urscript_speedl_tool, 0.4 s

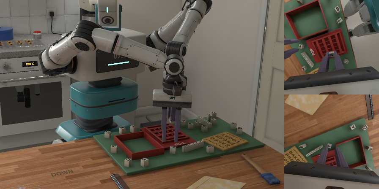R 112 605 1368, 0 100 0, -100 0 6, 30. L 129 590 1528, 0 100 0, -26 0 97, 20. Base. Camera 677, 1 31 95, 100 -2 0

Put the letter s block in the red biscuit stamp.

speedl(in_tool([-0.004, -0.025, 0.026, -0.01, -0.01, 0.33]), a=5) # right
rq_move(196) # right
speedl(in_tool([0.009, -0.011, 0.030, 0.02, 0.01, -0.35]), a=5) # left
rq_move(219) # left
set_base([0.000, 0.000, 0.000])
